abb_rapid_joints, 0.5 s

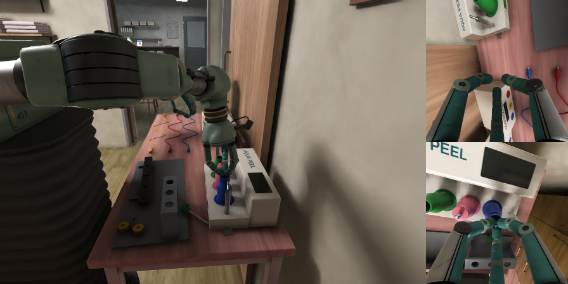R joints 98 13 -107 75 -116 91 -39, 609 -69 141, 16 -8 -98, -28 -96 3, 4, tips 0 -13 146, 8 4 146, -7 4 146. L joints 46 57 -29 124 100 -108 101, 511 292 200, 53 -21 -82, -82 -36 -44, 20, tips 0 18 146, 15 -9 146, -16 -9 147. Torso joints 363. Base. Camera 528 -599 475, 8 91 -42, 100 -8 2
T_ROB_R: MoveAbsJ [98.3,12.8,-107.4,74.6,-115.9,91.5,-39.3], vmax, fine, tool0;
T_ROB_R: g_MoveTo 4.0;
T_ROB_R: Set_thumb [0.0,-13.1,146.0];
T_ROB_R: Set_index [7.7,4.3,145.8];
T_ROB_R: Set_middle [-7.1,4.0,145.6];
T_ROB_L: MoveAbsJ [46.2,57.2,-28.8,124.2,99.9,-108.2,100.9], vmax, fine, tool0;
T_ROB_L: g_MoveTo 19.8;
T_ROB_L: Set_thumb [0.0,17.7,146.4];
T_ROB_L: Set_index [15.4,-9.0,146.5];
T_ROB_L: Set_middle [-15.7,-9.1,146.7];
Set_torso [362.7];
Set_base [0.0,0.0,0.0];

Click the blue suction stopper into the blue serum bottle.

T_ROB_R: MoveAbsJ [97.0,12.1,-106.2,68.3,-111.0,93.2,-46.5], vmax, fine, tool0;
T_ROB_R: g_MoveTo 0.0;
T_ROB_R: Set_thumb [0.0,-9.6,144.9];
T_ROB_R: Set_index [2.9,1.4,143.8];
T_ROB_R: Set_middle [-1.7,1.3,142.9];
T_ROB_L: g_MoveTo 20.4;
T_ROB_L: Set_thumb [0.0,18.0,146.5];
T_ROB_L: Set_index [15.7,-9.2,146.6];
T_ROB_L: Set_middle [-16.0,-9.2,146.8];
